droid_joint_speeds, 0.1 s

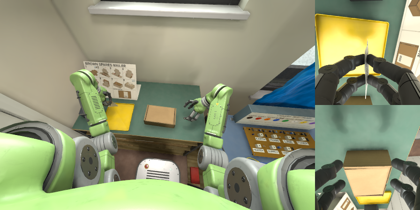R joints 11 -20 67 68 143 155 -62, 462 -161 147, 2 44 -90, -100 5 0, 75, tips 18 -46 147, 18 45 147, -18 46 147, -18 -46 147. L joints 28 -19 75 68 125 146 -79, 466 382 191, 20 3 -98, 98 9 20, 0, tips 18 4 146, 18 -7 146, -18 -6 146, -18 5 145. Torso joints 701. Base. Head 6 57. Camera 102 8 775, 54 5 -84, 10 -99 0

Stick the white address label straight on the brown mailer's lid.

[0.00, 0.00, 0.00, 0.00, 0.00, 0.00, 0.00, 0.40, 0.000, 0.000, 0.000, 0.000, 0.000, 0.000, 0.000, 0.000, 0.000, 0.000, 0.000, 0.000, -0.70, -0.08, 0.19, -0.15, -0.35, 0.27, 0.19, 1.00, 0.000, 0.000, 0.000, 0.000, 0.000, 0.000, 0.000, 0.000, 0.000, 0.000, 0.000, 0.000, 0.000, 0.000, 0.000, 0.00, 0.00, 0.00]
